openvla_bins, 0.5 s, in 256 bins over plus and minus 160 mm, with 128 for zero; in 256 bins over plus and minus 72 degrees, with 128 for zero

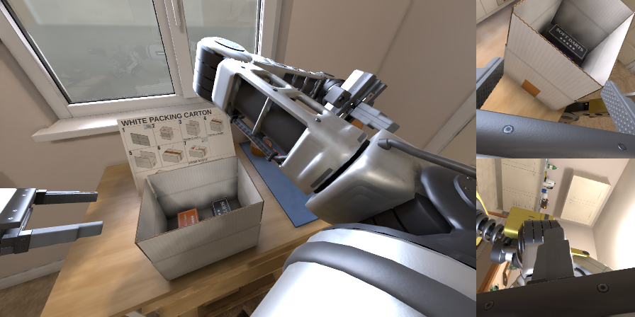R 237 -52 255, 11 64 -76, 45 -71 -53, 0. L -278 99 300, 68 13 72, 68 27 -68, 110. Base. Head -42 38. Camera 511, 0 -79 -62

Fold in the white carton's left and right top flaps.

137 97 91 87 169 95 1 143 126 132 116 115 125 255 128 128 128 128 128
